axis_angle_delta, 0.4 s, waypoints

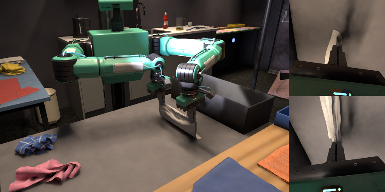R 475 102 90, -6 19 -98, 24 -95 -20, 2. L 676 147 93, -4 18 -98, 23 -96 -18, 2. Base. Camera 1339 -293 534, -87 31 -40, 34 94 -2

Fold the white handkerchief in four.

right position: 0.7 -3.0 -2.0; rotation: 0.96 0.28 -0.02 5.1; gripper: 0.0
left position: 0.7 -3.0 -2.2; rotation: 0.98 0.22 0.01 5.6; gripper: 0.5
base: 0.0 0.0 0.0
